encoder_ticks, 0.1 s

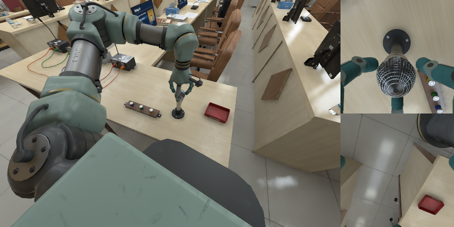R joints -15 131 29 110 -81 101 92, 380 -346 358, 0 0 -100, 0 100 0, 142, tips 0 -82 147, 71 41 147, -71 41 147. L joints 108 44 -107 111 -110 97 -127, 462 211 168, 0 0 -100, -95 -30 0, 58, tips 0 37 147, 32 -19 147, -32 -18 147. Torso joints 343. Base. Head 31 54. Camera 88 37 568, 50 31 -81, 52 -86 0
1878,3543,2374,3295,1124,3201,3098,142,0,-82,147,71,41,147,-71,41,147,3274,2543,826,3313,800,3152,604,58,0,37,147,32,-19,147,-32,-18,147,343,0,0,2048,2403,2661

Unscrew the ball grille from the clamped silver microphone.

1878,3543,2375,3295,1124,3201,3098,142,0,-82,147,71,41,147,-71,41,147,3277,2542,821,3314,804,3148,546,58,0,37,147,31,-19,147,-32,-18,147,343,0,0,2048,2403,2661
